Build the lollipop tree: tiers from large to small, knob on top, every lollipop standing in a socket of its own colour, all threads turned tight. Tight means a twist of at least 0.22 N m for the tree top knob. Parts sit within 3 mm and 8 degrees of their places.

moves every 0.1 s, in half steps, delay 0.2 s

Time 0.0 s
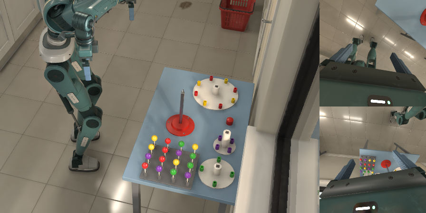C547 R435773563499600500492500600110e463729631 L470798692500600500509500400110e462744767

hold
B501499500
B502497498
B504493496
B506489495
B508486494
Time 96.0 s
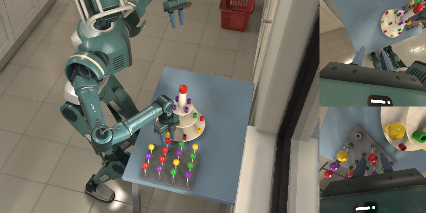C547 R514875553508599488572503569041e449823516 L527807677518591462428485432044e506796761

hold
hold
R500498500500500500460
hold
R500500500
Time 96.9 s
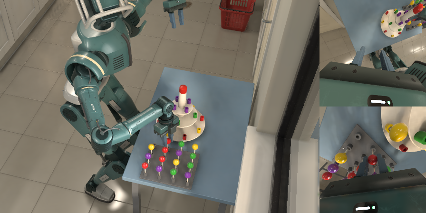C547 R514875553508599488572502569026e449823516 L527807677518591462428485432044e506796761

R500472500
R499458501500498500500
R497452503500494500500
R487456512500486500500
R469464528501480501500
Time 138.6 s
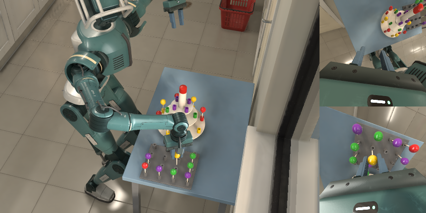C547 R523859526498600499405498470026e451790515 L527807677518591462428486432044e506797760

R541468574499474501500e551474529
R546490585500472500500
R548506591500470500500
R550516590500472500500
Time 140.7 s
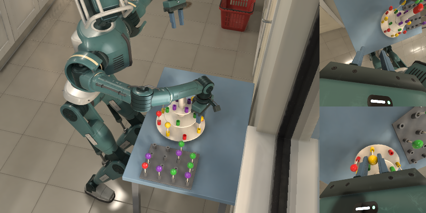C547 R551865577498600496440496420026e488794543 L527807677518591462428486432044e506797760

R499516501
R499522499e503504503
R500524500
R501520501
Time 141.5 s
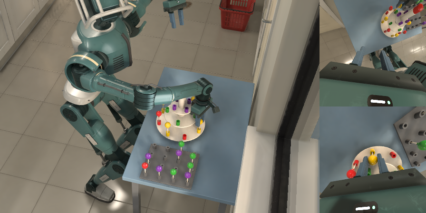C547 R551871578499600491440492420026e490796546 L527807677518591462428486432044e506797760

hold
R500502503501500501510
hold
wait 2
R500496497
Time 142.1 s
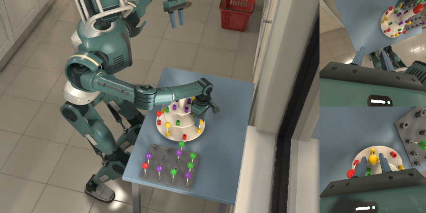C547 R551872579498600491441492420036e490796546 L527807677518591462428485432044e506797760

R501480499
R501462501
R501454501499502499500
R499460499500504500500
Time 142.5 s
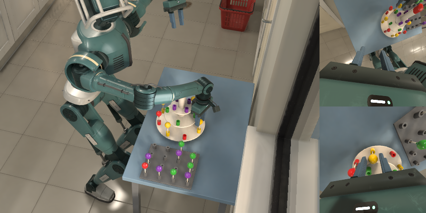C547 R551867578498600491440492420036e490794546 L527807677518591462428485432044e506797760

R482472484500508500500
R463484466501512499505
R444494445501518499500
R432500432501522499500
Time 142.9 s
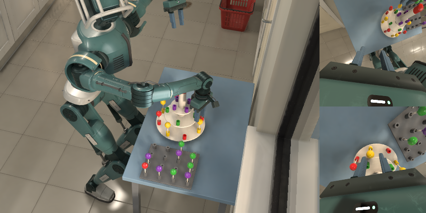C547 R547861575499600491436492424038e485790541 L527807677518591462428485432044e506797760

R424502426503526500500
R422502427503528500500
R422504427503528500500e416494441
R425506427503528500500
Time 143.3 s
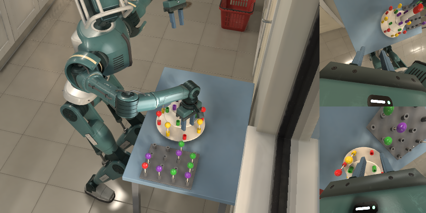C547 R531861559498600493422495437041e469788525 L527807677518591462428485432044e506797760

R425506427503528500500
R424506426501530499500
R424508426501530499500
R424508429503528500500
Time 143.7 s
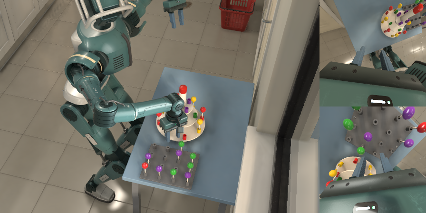C547 R514862544499600496410497456041e449790515 L527807677518591462428485432044e506797761

R427508429503526500500
R429508432501524501500
R436510439501520501500
R448510450501516501500
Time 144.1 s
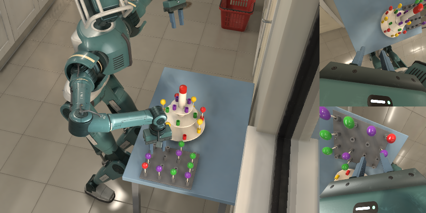C547 R498864528498600498403498475041e427795510 L527807677518591462428485432044e506797761

R465512465500510500500
R478516479500508500500
R489530491
R497542497e508498500
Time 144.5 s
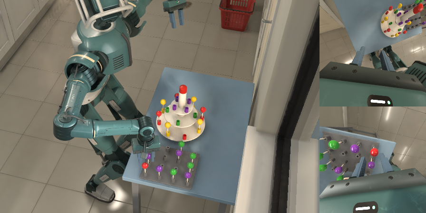C547 R489867520498600499401498484041e416799510 L527807677518591462428485432044e506797761

R503540500500502500500
R503528500500502500500
R499518501
hold
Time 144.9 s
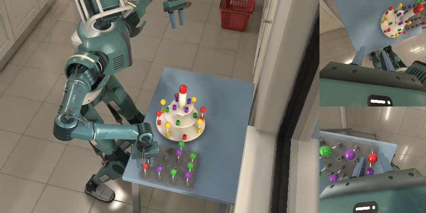C547 R489875520498600499401498486041e418799510 L527807677518591462428485432044e506797760

R500500500
hold
R500500500500500500460
R500500500
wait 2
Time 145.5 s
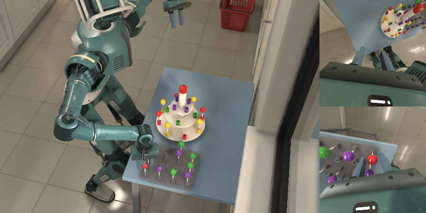C547 R489876520498600499401498486035e418799510 L527807677518591462428486432044e506797760

hold
hold
R500496500
R500480500
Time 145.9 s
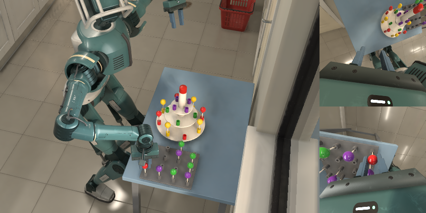C547 R489876520498600499401498486026e418799510 L527807677518591462428485432044e506797760

R501458499
R504434502
R507420507
R520420522
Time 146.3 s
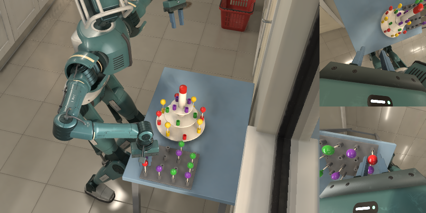C547 R489867520498600499401498486026e417798510 L527807677518591462428486432044e506797760

R537430540
R554452559
R565476571e583460508
R570496577e591462514
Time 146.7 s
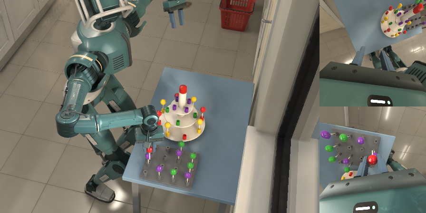C547 R497852528498600499401498486026e425792510 L527807677518591462429486432044e506797760

R570506577
R569516575
R569520575
R570520577
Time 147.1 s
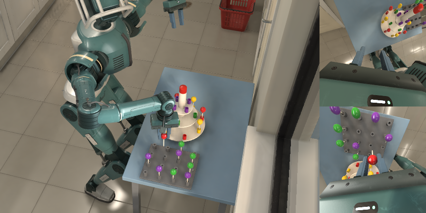C547 R512853545498600498401497486026e446786515 L527807677518591462429486432044e506797760

R569522575
R561522566e577498543
R551520556
R538518541
